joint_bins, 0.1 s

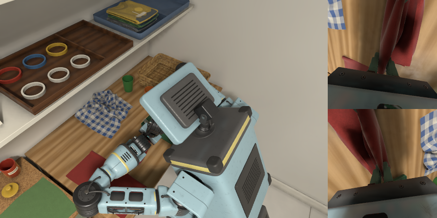R joints 143 8 -109 118 77 -75 23, 436 13 829, 39 0 -92, 92 0 39, 8. L joints 127 41 -97 136 64 -87 6, 438 141 826, 40 -1 -92, -92 0 -40, 20. Torso joints 299. Base. Camera 11 573 1867, 33 -58 -74, -83 -56 7

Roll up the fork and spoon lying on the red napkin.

128 128 128 127 128 127 129 42 128 128 128 128 128 128 128 39 128 128 128 128
